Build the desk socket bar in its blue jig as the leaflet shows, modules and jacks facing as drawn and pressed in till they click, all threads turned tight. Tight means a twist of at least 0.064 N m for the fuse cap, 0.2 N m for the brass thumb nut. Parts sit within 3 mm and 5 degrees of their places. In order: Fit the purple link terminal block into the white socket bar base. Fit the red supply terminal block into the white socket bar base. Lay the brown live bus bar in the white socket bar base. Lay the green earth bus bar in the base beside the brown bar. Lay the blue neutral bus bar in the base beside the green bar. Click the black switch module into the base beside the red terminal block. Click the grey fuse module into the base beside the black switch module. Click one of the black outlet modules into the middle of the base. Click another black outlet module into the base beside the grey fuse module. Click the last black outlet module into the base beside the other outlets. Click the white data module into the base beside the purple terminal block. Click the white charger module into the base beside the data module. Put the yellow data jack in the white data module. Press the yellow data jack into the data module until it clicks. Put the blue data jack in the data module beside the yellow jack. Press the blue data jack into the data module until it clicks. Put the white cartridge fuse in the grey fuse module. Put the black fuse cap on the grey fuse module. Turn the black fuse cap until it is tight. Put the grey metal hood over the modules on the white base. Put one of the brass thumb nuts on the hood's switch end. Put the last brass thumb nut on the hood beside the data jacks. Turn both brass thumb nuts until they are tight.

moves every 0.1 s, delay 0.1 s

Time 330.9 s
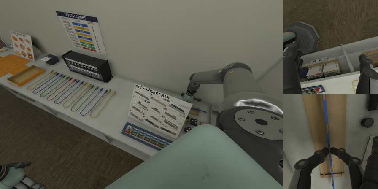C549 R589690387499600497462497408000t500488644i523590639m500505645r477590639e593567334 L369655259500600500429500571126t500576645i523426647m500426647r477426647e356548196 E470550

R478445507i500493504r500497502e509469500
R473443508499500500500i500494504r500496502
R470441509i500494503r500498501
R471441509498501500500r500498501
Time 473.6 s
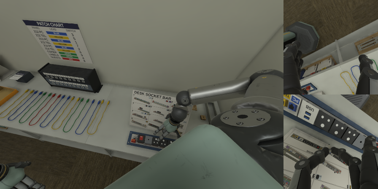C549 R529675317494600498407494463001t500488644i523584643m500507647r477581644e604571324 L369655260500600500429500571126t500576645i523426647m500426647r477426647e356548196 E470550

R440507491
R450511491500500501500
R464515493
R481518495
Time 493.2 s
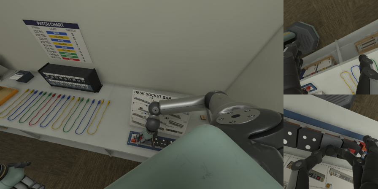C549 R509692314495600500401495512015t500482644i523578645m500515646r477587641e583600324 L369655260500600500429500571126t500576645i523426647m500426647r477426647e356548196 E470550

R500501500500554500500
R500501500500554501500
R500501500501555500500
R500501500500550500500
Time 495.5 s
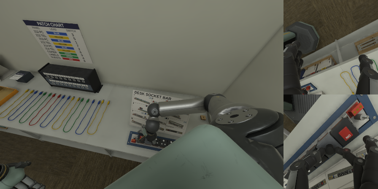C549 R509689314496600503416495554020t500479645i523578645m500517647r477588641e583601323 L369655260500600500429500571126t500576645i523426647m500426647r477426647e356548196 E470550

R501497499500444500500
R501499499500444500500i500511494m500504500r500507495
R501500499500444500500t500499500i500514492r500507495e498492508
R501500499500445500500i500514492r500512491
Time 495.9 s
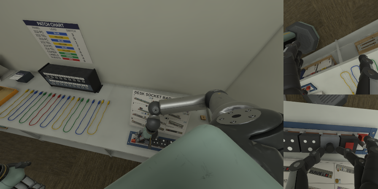C549 R509689314495600499401495485025t500477645i523585642m500520647r477590639e582598326 L369655260500600500429500571126t500576645i523426647m500426647r477426647e356548196 E470550

R501500499500444500500i500513491
R501500499500444500500i500511492r500507495
R501499499500445500500i500509493r500504497
R501499499500445500500i500506495r500504496
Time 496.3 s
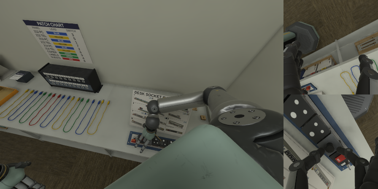C549 R509689313498600495455495411026t500477645i523600631m500521647r477598633e580596329 L369655260500600500429500571126t500576645i523426647m500426647r477426647e356548196 E470550

R501500500500444500500i500504497r500505496
R501500499500444500500e488495509
R501499499500445500500r500503497
R501499500500445500500r500504496e487491512
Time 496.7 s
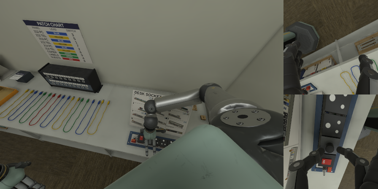C549 R509689313502600495526495404026t500477645i523603629m500521647r477600632e576594332 L369655260500600500429500571126t500576645i523426647m500426647r477426647e356548196 E470550

R501500499500445500500e485489513
R501500500500445500500
R501499500500444500500
R501499500500445500500
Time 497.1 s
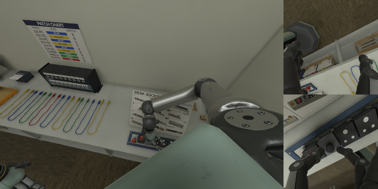C549 R509689313505600498589494455026t500477645i523603629m500521647r477599632e571590337 L370655260500600500429500571126t500576645i523426647m500426647r477426647e356548196 E470550

R501500500500445500500
R501502499500445500500e494494506
R501502500500448501500
R501501500500468501500
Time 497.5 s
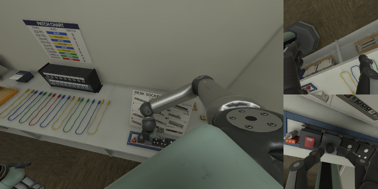C549 R509690314505600502594495534026t500477645i523603629m500521647r477599632e568588339 L370655260500600500429500571126t500576645i523426647m500426647r477426647e356548196 E470550

R501500499500489500500
hold
R501500500
Rt500502500m500498500r500503497
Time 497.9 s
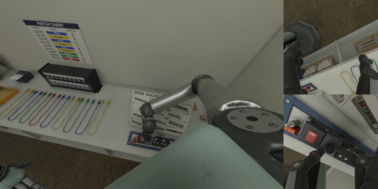C549 R509690314505600502590495543026t500477645i523603629m500521647r477599632e568588339 L369655260500600500429500571126t500576645i523426647m500426647r477426647e356548196 E470550

R501502499t500505500m500495500
R502504499
R502503499500501500500t500505500m500495500
R502501500500502500500t500501499m500497499
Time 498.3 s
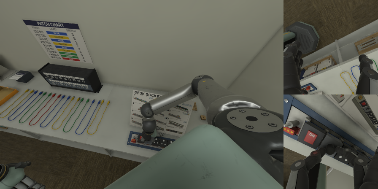C549 R510691314505600502590495543019t500480645i523603629m500517647r477599633e568588338 L370655260500600500429500571126t500576645i523426647m500426647r477426647e356548196 E470550

R501500500500502500500t500506498i500498502m500491497r500502498
R501500500500503500500t500510496i500495505m500484493r500499501
R501500499500508500500t500513495i500492506m500482492r500496504
R501500499500516500500t500514495i500493506m500482492r500494504
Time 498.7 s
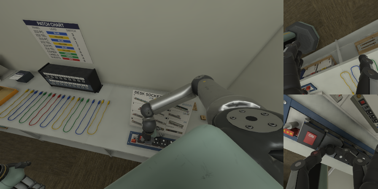C549 R509691314505600502593495537016t500481644i523598633m500515646r477597634e568589338 L369655260500600500429500571126t500576645i523426647m500426647r477426647e356548196 E470550

R501500499500532500500i500494505r500494504
R502500499501547500500t500513496i500493505r500493504
R502500499501554500500r500493504
R502499499500555500500r500493504
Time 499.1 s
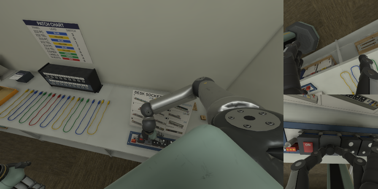C549 R510691313505600499597495475016t500481645i523590639m500515646r477588640e570591336 L370655260500600500429500571126t500576645i523426647m500426647r477426647e356548196 E470550

R502500499500555500500i500495503r500493504
R501500499500555500500t500513495i500495503r500493504
R501500499500556500500e508502496
R501500499500555500500i500496502r500495502
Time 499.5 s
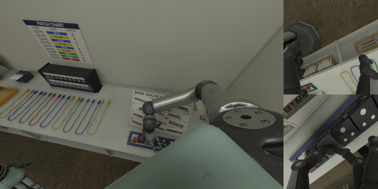C549 R509691313503600496546495411016t500481645i523585642m500515646r477581644e574593334 L370655260500600500429500571126t500576645i523426647m500426647r477426647e356548196 E470550

R501499499500555500500
R501500499500555501500
R501500499500556501500i500497501
R501499499500555500500
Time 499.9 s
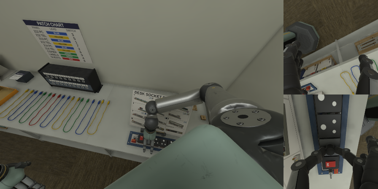C549 R509691313498600495465495406016t500481645i523582643m500515646r477578645e579594330 L369655260500600500429500571126t500576645i523426647m500426647r477426647e356548196 E470550

R500499499500555500500
R500500499500555500500i500497501
R501500500499554500500e505503495
R501499500500555500500
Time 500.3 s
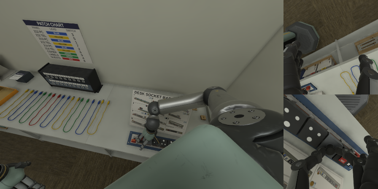C549 R509691314496600498404495472016t500481645i523578645m500515646r477578645e582596328 L369655260500600500429500571126t500576645i523426647m500426647r477426647e356548196 E470550

R501499500500556500500
R500500500500552501500
R501500500500532501500
hold
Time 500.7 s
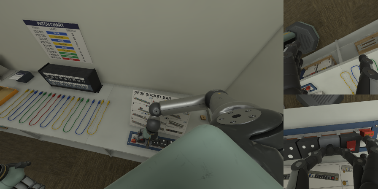C549 R509691314495600501405495530016t500481645i523578645m500515646r477578645e583599325 L369655260500600500429500571126t500576645i523426647m500426647r477426647e356548196 E470550

hold
hold
R500499499500503500500t500517493m500475488
R500499499500507500500t500518492m500474487
R500500500500513500500
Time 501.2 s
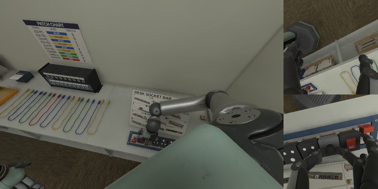C549 R509691314495600501406495534016t500481645i523578645m500515646r477578645e583599325 L369655260500600500429500571126t500576645i523426647m500426647r477426647e356548196 E470550

R501500500500518500500m500474487
R501499500500520500500
R500499499500520500500
R500499499501516500500
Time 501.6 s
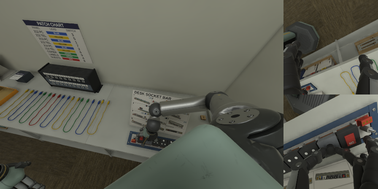C549 R509691314496600502418495557015t500482644i523578645m500515646r477578645e583600324 L369655260500600500429500571126t500576645i523426647m500426647r477426647e356548196 E470550

R500499499501510500500
R500499499500504500500
hold
hold
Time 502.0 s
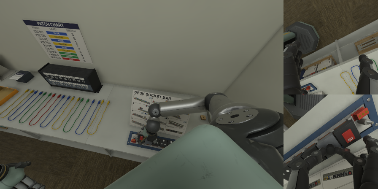C549 R509691314496600503426495567015t500482644i523578645m500515646r477578645e583601323 L369655260500600500429500571126t500576645i523426647m500426647r477426647e356548196 E470550

R500499500500499500500t500509497m500486495
R500499500500497500500t500501500m500499500
R501498500500496500500t500499500m500501500e499497504
R501498499500497500500e499496504
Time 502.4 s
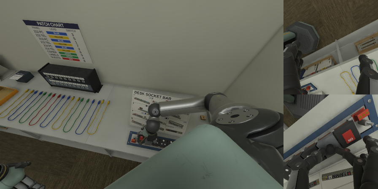C549 R509691314496600503423495563019t500480645i523578645m500517647r477578645e583600324 L369655260500600500429500571126t500576645i523426647m500426647r477426647e356548196 E470550

R501496499500498500500t500500499m500500499
R501493499500498500500t500499499m500501499
R501489500t500496500m500504500
R501488500t500496500i500503499m500505500r500503499e498493507
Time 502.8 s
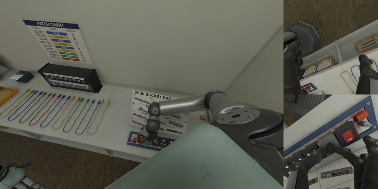C549 R509688314496600503422495562023t500478644i523578645m500519646r477578645e582599325 L369655260500600500429500571126t500576645i523426647m500426647r477426647e356548196 E470550

R502492500i500512493r500512493e498494506
Ri500514492m500503500r500514492
Ri500514492r500514492
Ri500511493m500501501r500511493
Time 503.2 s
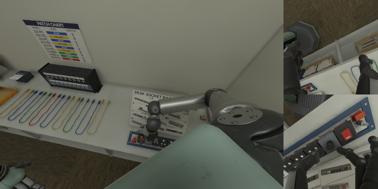C549 R509686314496600503422495562028t500476644i523591638m500522646r477590638e582597326 L369655260500600500429500571126t500576645i523426647m500426647r477426647e356548196 E470550

Rt500499501i500510493m500501501r500510493
Rt500492503i500503498m500508503r500503498
Rt500478505i500492505m500521503r500492505
Rt500459503i500481512m500538503r500481512
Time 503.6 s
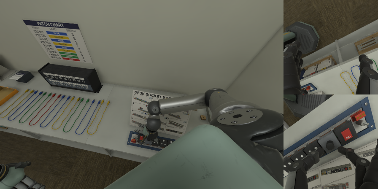C549 R509687314496600503422495562042t500470647i523597634m500529649r477597634e582597326 L369655260500600500429500571126t500576645i523426647m500426647r477426647e356548196 E470550

Rt500458499i500478512m500540499r500478512
Rt500465496i500483509m500529497
Rm500519495r500491504
Ri500496502
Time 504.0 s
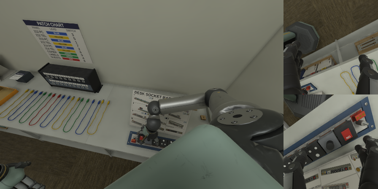C549 R509687314496600503422495562122t500429647i523575646m500568648r477576646e582597326 L369655260500600500429500571126t500576645i523426647m500426647r477426647e356548196 E470550

hold
R501498499t500500499i500498500m500499500r500497501
R505490498500497500500t500504499i500495500m500494500r500494500e502491506
R513483498500491500500t500507499i500492499m500490500r500491500e509481509
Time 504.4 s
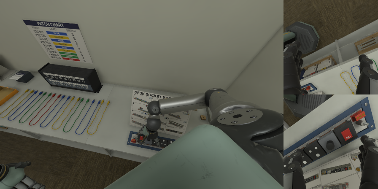C549 R511684313496600503419495559123t500428646i523571647m500569647r477570647e583596327 L369655260500600500429500571126t500576645i523426647m500426647r477426647e356548196 E470550

R532487495500477500500t500509499i500490500m500489500r500489500e529473500
R550495492500463500500t500510500i500489500m500489500r500489500e548467487
R557499490500458500500t500509500i500489500m500495500r500489500e553465478
R559500490500458500500t500507500i500496500m500495500r500496500
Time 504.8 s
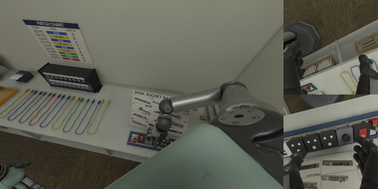C549 R528681311496600501402496518103t500438646i523559647m500559647r477559647e600583323 L369655260500600500429500571126t500576645i523426647m500426647r477426647e356548196 E470550

R557500491500457500500t500506500i500496500m500496500r500496500
R557499491500456499500t500500501r500497500
R556499492500457499500t500496499i500499500m500499500r500498500
R557500493500456500500t500499499i500498500m500499500
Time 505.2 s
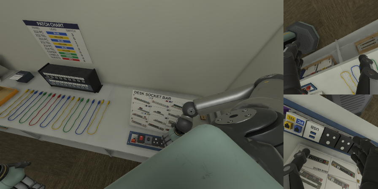C549 R556681307498600498415497448098t500439646i523556647m500555647r477555647e616563313 L369655260500600500429500571126t500576645i523426647m500426647r477426647e356548196 E470550

R558500495500455500500t500504499
R558500499501455500500t500512500i500495500m500494500r500494500
R558500505501454500500t500502500i500499500m500499500r500499500
R556501510501455500500t500504500i500498500m500498500r500498500
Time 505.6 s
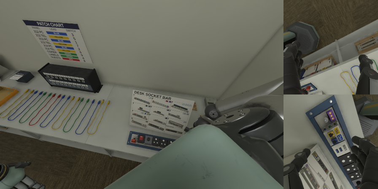C549 R578682307499600498458498409088t500446645i523553647m500552647r477552647e621546306 L369655260500600500429500571126t500576645i523426647m500426647r477426647e356548196 E470550

R556501517501456500500t500498500i500501500m500502500r500503500
R557501525501456501500i500501500m500502500r500502500
R557501531500457501500
R554501535501458500500e500497499
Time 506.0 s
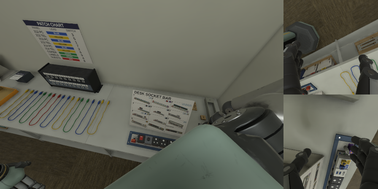C549 R603682317500600498523498403092t500444645i523554647m500554647r477554647e621538304 L369655260500600500429500571126t500576645i523426647m500426647r477426647e356548196 E470550

R552501539501459500500e501503499
R551501540501459500500
R549502540501460500500
R550502541501459500500
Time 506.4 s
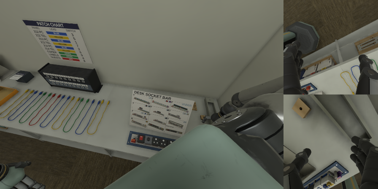C549 R625683335501600499575499434092t500444645i523554647m500554647r477554647e621541305 L369655260500600500429500571126t500576645i523426647m500426647r477426647e356548196 E470550

R546503537501462501500
R541505532501465501500
R528510522501476500500
R515516511501489499500
